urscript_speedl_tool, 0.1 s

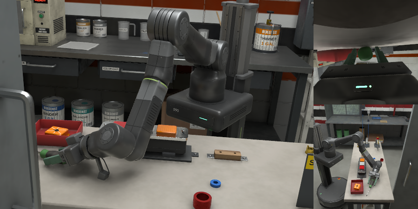R -268 530 934, -81 45 38, -42 1 -91, 56. Base. Camera 546, 2 36 93, 100 -5 0

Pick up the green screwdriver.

speedl(in_tool([0.000, 0.005, 0.000, -0.01, 0.04, 0.03]), a=5)
rq_move(208)
set_base([0.000, 0.000, 0.00])
